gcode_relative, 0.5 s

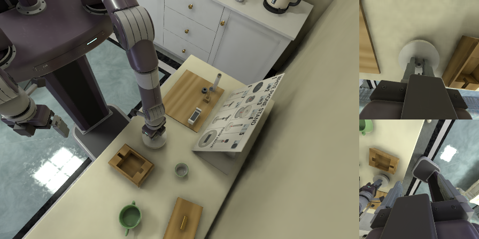R 300 -214 1094, 1 0 -100, -71 -70 -1, 94. L 451 76 851, 0 0 -100, 14 -99 0, 23. Base. Camera 715 -154 1694, -25 38 -89, 72 69 9

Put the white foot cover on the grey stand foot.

T2 G91 G1 X0.5 Y-0.7 Z-11.8 A0.0 B0.0 C0.0 S0.0
